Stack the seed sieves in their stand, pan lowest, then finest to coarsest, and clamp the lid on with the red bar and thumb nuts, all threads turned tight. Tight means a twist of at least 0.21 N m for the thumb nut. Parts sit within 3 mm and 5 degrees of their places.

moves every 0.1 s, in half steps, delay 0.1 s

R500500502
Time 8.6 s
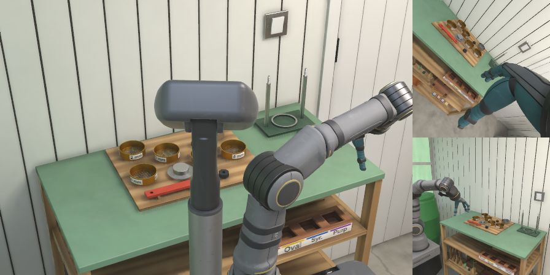C532 R578697549500600500459500591081t513490603i518589604m503590605e528668485

Rt500499500i500502500
Rt500493497i500508496m500505498
Rt499487493i500515491m500512493
Rt500483489i500518488m500513491
Rt499486489i500516489m500513491
Ri500512490m500511491
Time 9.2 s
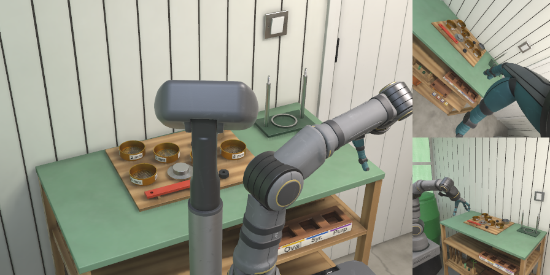C532 R578697549500600500459500591081t512475595i518603597m503601598e528668485

Rt499496496i500508492
Rt501498498i500505494
Ri500503496
Ri500503496
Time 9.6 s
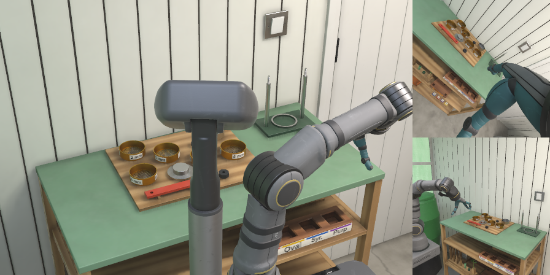C532 R578697549500600500459500591081t512469589i517610592m503611590e528668485

Ri501503496
Ri501502496
hold
hold
Ri500499500
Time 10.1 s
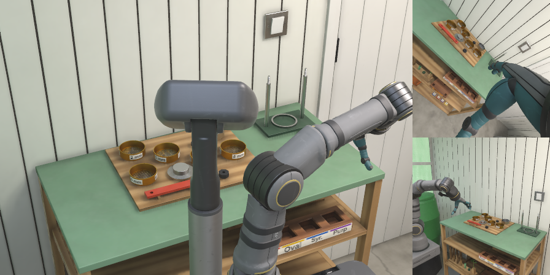C532 R578697549500600500459500591081t512469589i518612589m503611590e528668485

R500494502
R500480502e500482500
R500462502e500464500
R500446502e500450502
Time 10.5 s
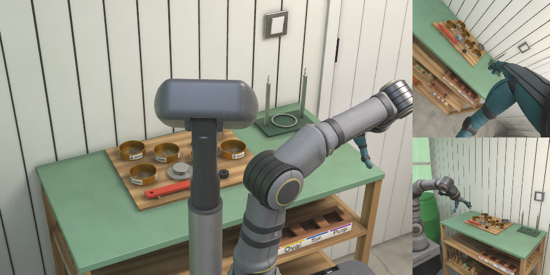C532 R578693549500600500459500591081t512469589i518610590m503611590e528666485

R500442502e500448502
R500444502e500448502
R500456502e500448498
R500474502e499462496
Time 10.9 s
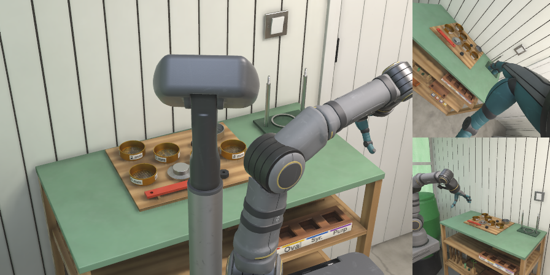C532 R578684549500600500459500591081t512469589i518610590m503611590e528657485

hold
hold
hold
hold
B503496500
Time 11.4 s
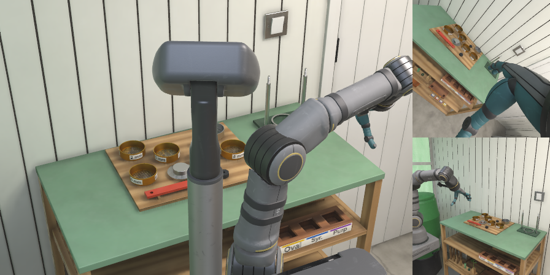C532 R578683549500600500459500591081t512469589i518610590m503611590e528654485

B508488501
B515478501
B521469501
B526461501
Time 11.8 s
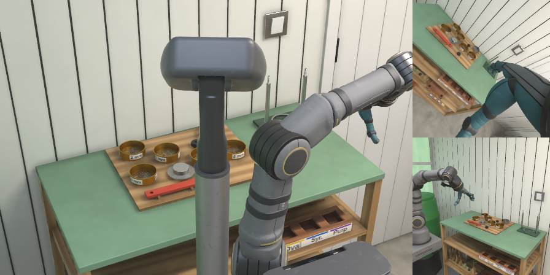C532 R584683559500600500459500591081t512469589i518610590m503611590e533654493

B530454502
B534449503
B537446503
B538444502
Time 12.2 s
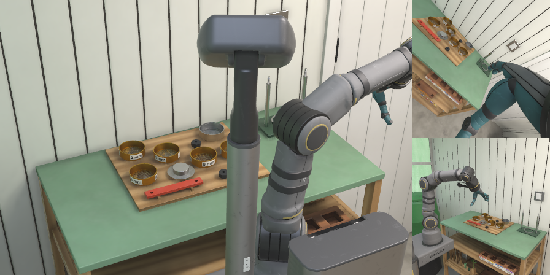C532 R596683579500600500458500591081t512469589i518610590m503611590e547654515

B537444502
B536446502
B534449502
B531454502
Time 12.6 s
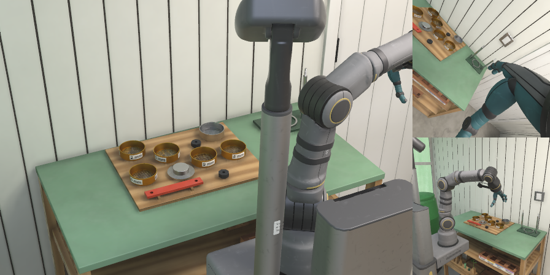C532 R612683606500600500458500591081t512469589i518610590m503611590e561654538

B527461502
B521469502
B515477501
B509486501
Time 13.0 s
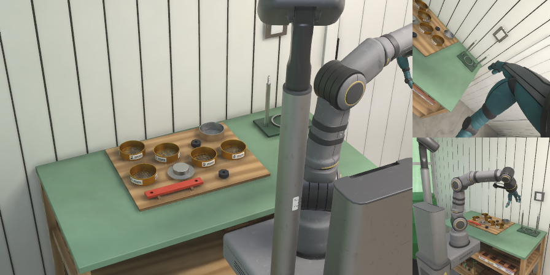C532 R619683619500600500457500590081t512469589i518610590m503611590e570654553

hold
hold
hold
hold
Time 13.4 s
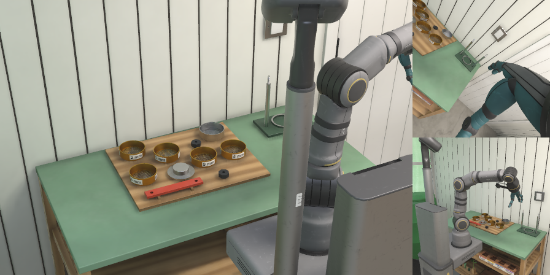C532 R619683619500600500457500590081t512469589i518610590m503611590e570654554

hold
R490502508t500504504i500495504m500496504
R476504515t500509507i500489508m500490508
R455516527t500511508i500487509m500488509
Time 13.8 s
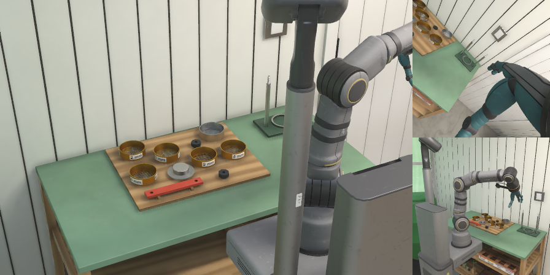C532 R618684620500600500457500590081t512472593i518605594m503607594e570654553

R436528537t500509506i500489508m500488508
R417544549i500496503m500495503
R403554556t500504502i500496502m500496502
R396560561t500503502m501500500
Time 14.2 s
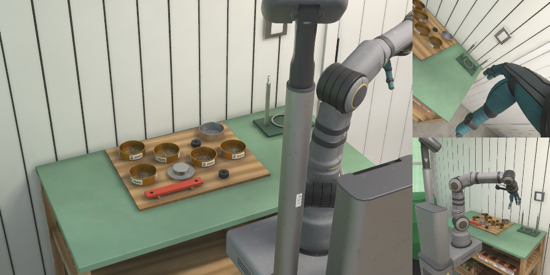C532 R603692629500600500457500590081t513482599i518595601m503596601e569654547

R394562560t500503501i500491503m500496502
R394564560t500495497i500500501m500499501
R394566560t500501501i500502500
R396566561t500513504i500494502m500496501
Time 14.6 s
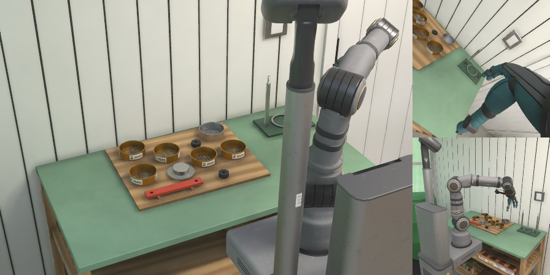C532 R586701638500600500457500590081t513481599i518594602m504594603e568654545

R396568561500502500500t500501500i500500499m500500501
R396568561t500503501i500500499m500499500
R396568561t500495498i500505498m500502499
R399566559502502500500
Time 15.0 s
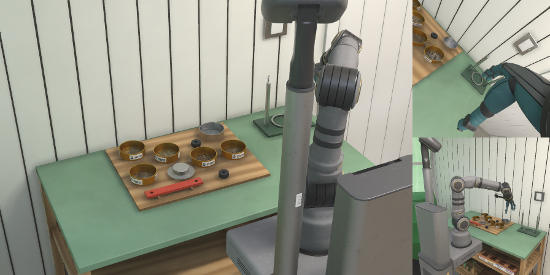C532 R568713648501600499458501591081t512487601i518592602m504593603e567654551

R399566559
R403562556t500499500
R407560557
R407560559502502502500
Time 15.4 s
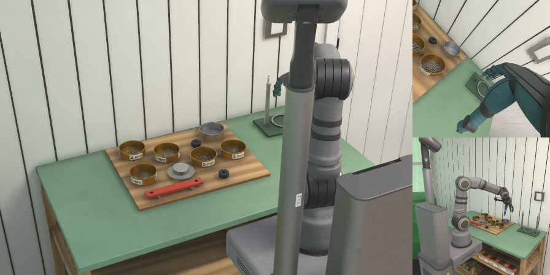C532 R551724658501600500458501591081t512484601i518594601m504594602e564654561

R404562563
R400564564
R397564565
R397564567
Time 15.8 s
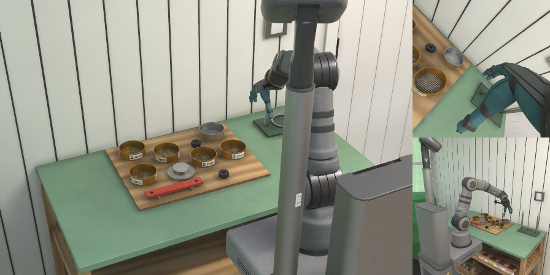C532 R534735669500600500459500591081t512485601i518594602m504594602e558658575

R397562567
R397562567
R399562566
R406560561
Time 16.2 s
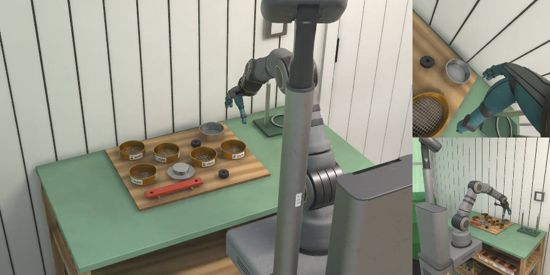C532 R516746680500600499459500591081t512485601i518594602m504594602e548667588

R416556555
R435546543
R454536533
R475522519
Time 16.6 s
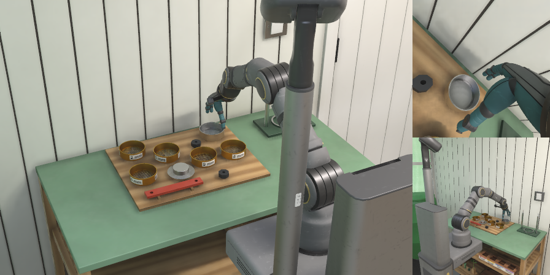C532 R503755688500600500459500591081t512485601i518594602m504594602e539678596

hold
hold
hold
hold
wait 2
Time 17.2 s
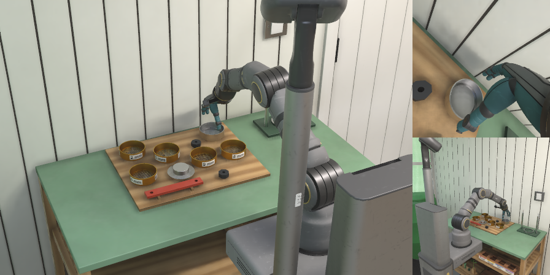C532 R501756689500600500459500591081t512485601i518594602m504594602e538679597

R503498503
hold
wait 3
R500504500
R500512502498502498500
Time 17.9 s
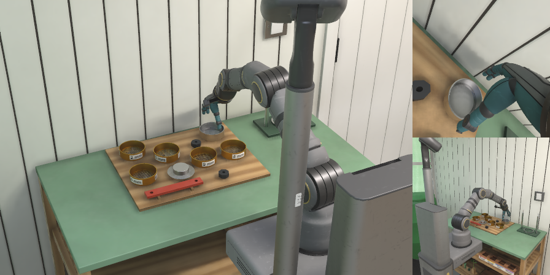C532 R502756689500600500459500591081t512485601i518594602m504594602e538679598

R500526502
R500538502
R502540500500500500500
R502532500
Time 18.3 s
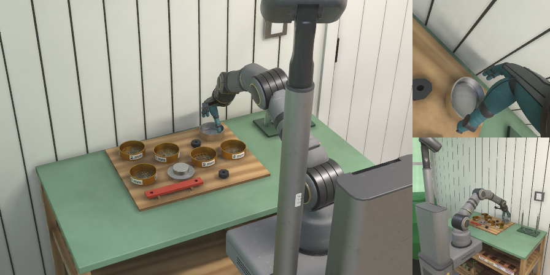C532 R501762689501600500460501592081t512485601i518594602m504594602e537682599

R502520500
R500510500
R500502500
hold
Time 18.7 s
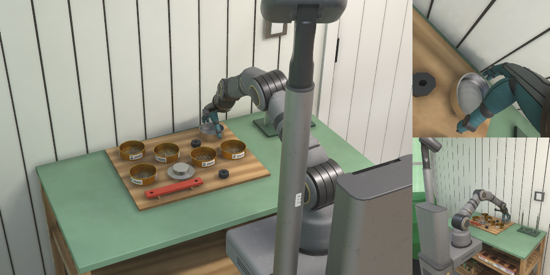C532 R502764689501600500460500592081t512485601i518594602m504594602e537683600

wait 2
Rt500503502i500497502m500498502
R500502500t500509504i500492504m500493503
Rt500513503i500487503m500488502
Rt500513502i500487502m500488501
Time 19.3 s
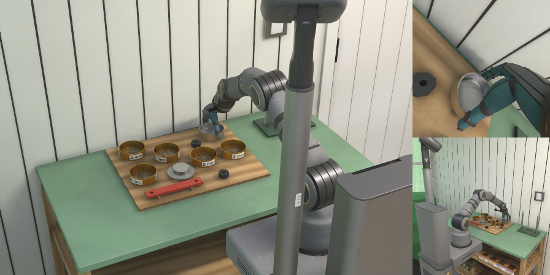C532 R501765689501600500460500592079t512493604i518584605m504585605e537683600

R502502500t500497499i500494501m500489501
R502502500t500493498i500502500m500492500
Rt501502501i500495501m500499500
Rt501515503i499489501
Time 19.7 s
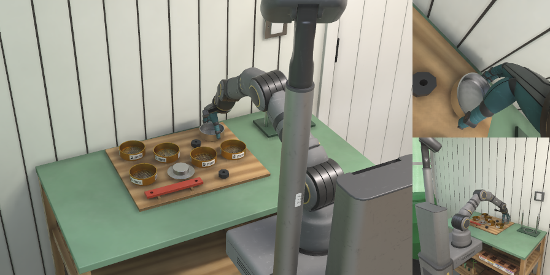C532 R502765689501600500460500592078t513490603i518581606m504580605e537683600

R500496500t500523503i499485501m500499500
R502492500t500519503i499488501m500497500
R508482500t500522504i500482500m500490500
R517470496
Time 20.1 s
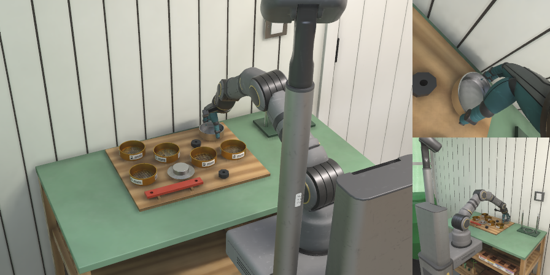C532 R502764689501600500460501592076t512493604i518581605m503581605e537683600

R537456490m500491500
R557446482t500523504m500493500
R581442475
R599444469
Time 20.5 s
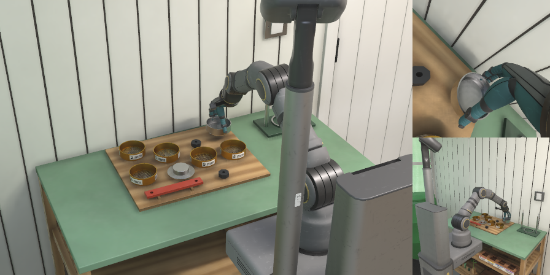C532 R512754686500600500460500592055t512504607i518569606m503575605e543675596

R611456463i499487499m500492499
R617468461t501510498i500493499m500492499
R617480461t500484497i500508500m500499500
R586490474t500484497
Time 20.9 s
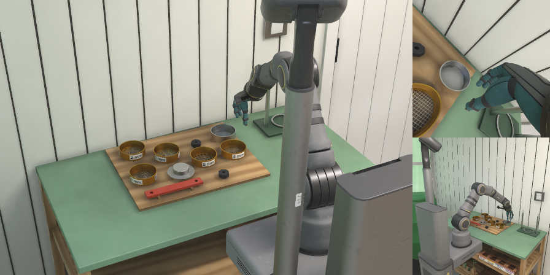C532 R530749680500600500460500592040t513513607i518563605m503568605e556666589

Rt500492498
Rt500496499i500501500m500501500
R502502500t500506501i500494500m500497500
R502500500500500500500t500501499i500501500m500501500
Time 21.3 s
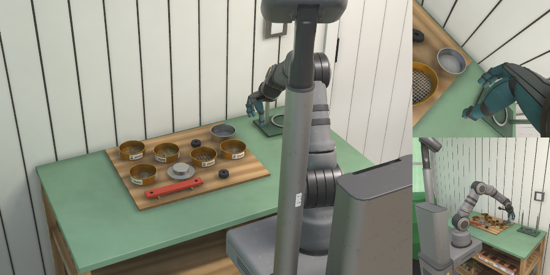C532 R536749678500600500460500592052t513504605i518568605m503570605e558665588

Rt500501499
Rt500500499
Ri500501500
R498490502t500497500i500503500m500503500
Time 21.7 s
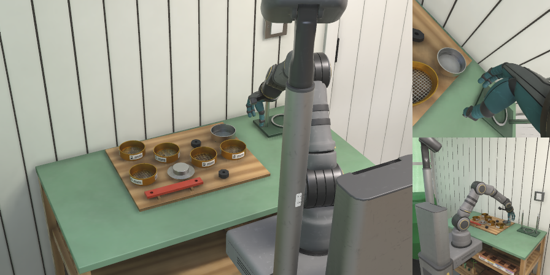C532 R536749678500600500460500592054t513505604i518571605m503572605e559664588

R493478503t500489499i500512499m500512500
R478466507500494500500t500482497i500520497m500520498
R458458513500488500500t500484496i500518496m500519497
R436464521500478502500
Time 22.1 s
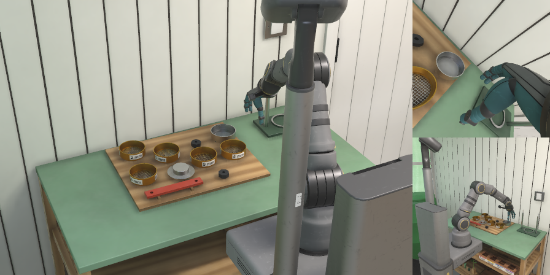C532 R531743680500600500456500590081t513487602i518591602m503592603e557664587

R423476526500468500500
R416502526500462500500m500501500
R418526527500460500500
R430548521500464502500
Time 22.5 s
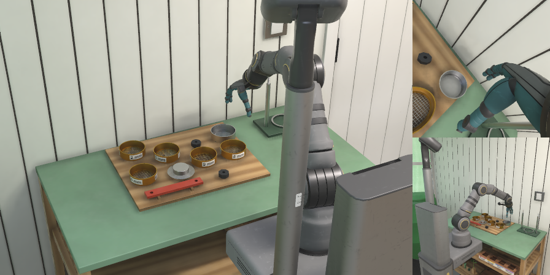C532 R517744684501600500437501578081t513485600i518594601m503594603e555669594

R445562516500470502500
R465562511502480502500
R480554508
R491536504
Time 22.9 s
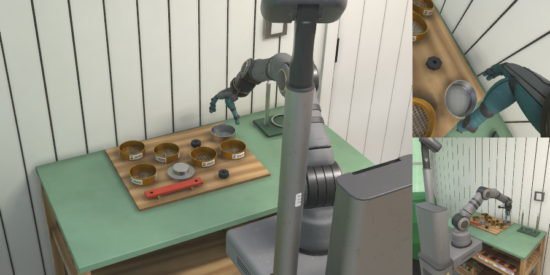C532 R511753686500600500429500570081t513485600i518594601m503594603e554677601

hold
R500504500500500500500
hold
hold
R500504500
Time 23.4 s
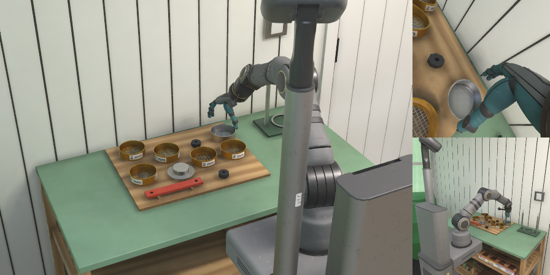C532 R510756686500600500428500570081t513485600i518594601m503594603e554678602

R500512500
R500528500500498500500
R502540500
R502542500
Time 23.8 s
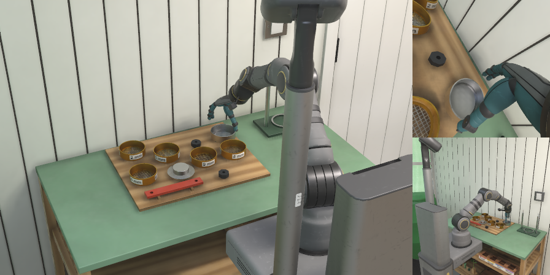C532 R510760686500600500428500569081t513485600i518594601m503594603e554679603

R500536500
R500522500
hold
hold
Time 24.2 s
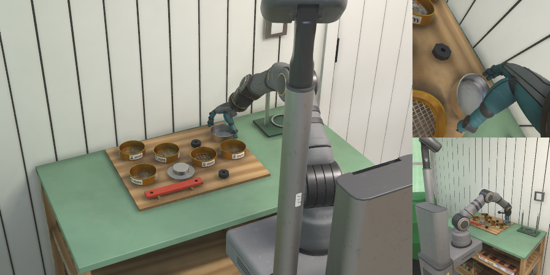C532 R510764686500600500428500569081t513485600i518594601m503594603e555681605

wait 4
R500500500
hold
hold
Rt500504503i500496503m500495503
R500502500t500509504i500491504m500489503
Rt500511504i500487504m500488502
R500502500t500511502i500487502m500489500
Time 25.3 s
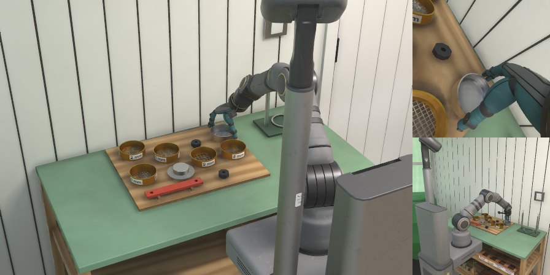C532 R510765686500600500428500569081t513490603i518587605m503587605e554682605

R500504498t500497499i500500499m500488500
Rt500499500i500502500m500501500
Rt501508502i500499501m500499500
R502498500t501519504i500491503m500498500
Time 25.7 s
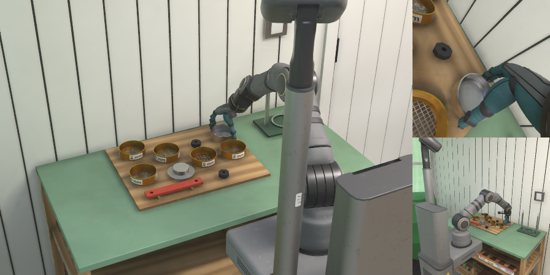C532 R510765686500600500428500569081t512490603i518585605m503581605e555682605

Rt501520503i499489502m500495500
R502492502t500520503i499487502m500490500
R503480503t500520503i499485501
R509464506
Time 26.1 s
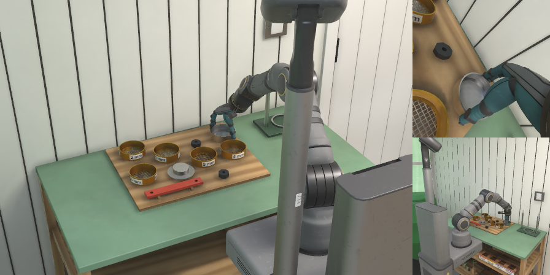C532 R510765686500600500428500569076t513493604i518583606m503581605e555681605

R525446506500502500500t499521503i500488501
R548436505500506500500
R574436490500512500500
R596444472500518500500
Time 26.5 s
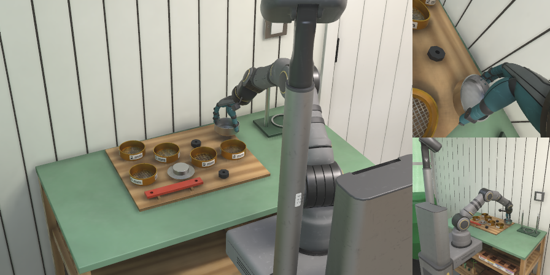C532 R517754687500600500430500572075t512493604i518580606m502581606e557676601

R613456460500522500500
R623468456498524500500
R630478461498526500500
R631484472498528500500
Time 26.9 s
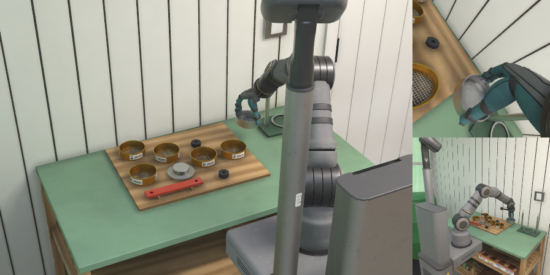C532 R535748681500600500439500579075t512493604i518580606m502581606e565666591

R628490496500526500500
R620496523500524500500
R602506556498522500500i498490501m502490499
R581516579498520500500
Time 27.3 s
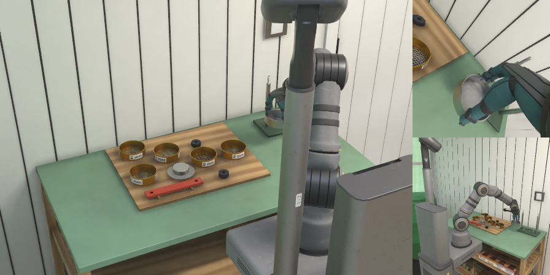C532 R557747681499600500452499588075t512493604i518580606m503581606e570666590

R552528598
R526540604500508498500
R500548602
R483552593
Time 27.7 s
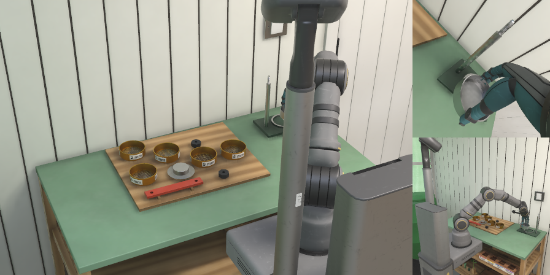C532 R566753699500600499459501591075t512493604i518580606m503581605e571680604

R478546571
R479538549
R486524526
hold
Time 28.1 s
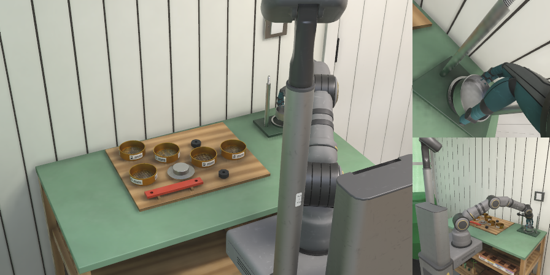C532 R563760709500600499460501591075t512493604i518580606m503581605e569692612

R497502503t501519503
R498498502502500500500
hold
hold
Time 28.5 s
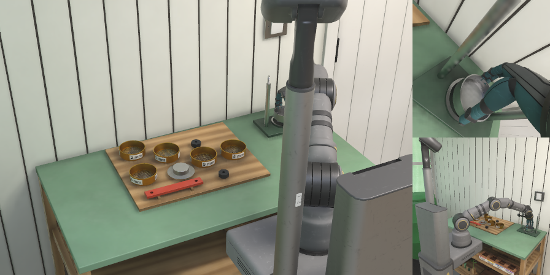C532 R562760710500600500460500591075t513493604i518580606m503581605e569693612

R498502500502500500500
R496506499504500501500
R496512499
R498516500
R500516500
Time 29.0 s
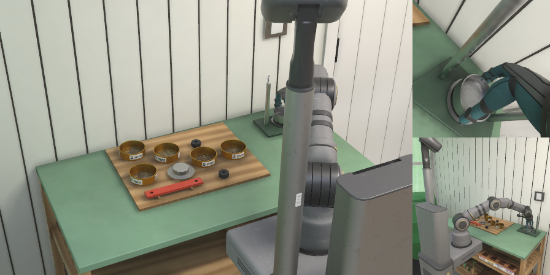C532 R562762710500600502460498591075t513493604i518580606m503581605e570692612

R500516500
hold
hold
Rt498520503i499491501m501491500
